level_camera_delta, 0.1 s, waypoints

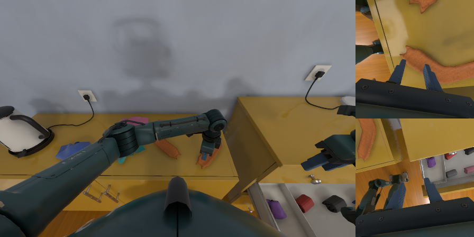R 383 315 148, 0 100 9, 100 0 -1, 45. L 126 489 290, 0 100 0, 35 0 94, 42. Base. Head 0 43. Camera 797, 0 68 73, 100 0 0

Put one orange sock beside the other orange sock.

R500500500500501500500 L500514500499501500500 B500500500 E505500
